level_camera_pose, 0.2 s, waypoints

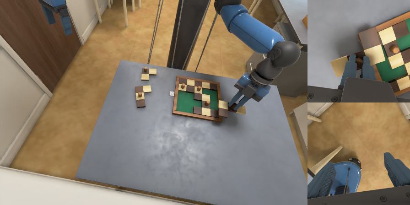R -364 410 601, -11 99 -9, -81 -4 59, 94. L 350 503 305, -19 96 -19, -73 0 68, 14. Base. Camera 580, 5 86 51, 100 -6 0
R409603400489599491419496559094 L587626326481596481427500568014 B500500500

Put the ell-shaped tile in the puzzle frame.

L586626328478596484439500580000
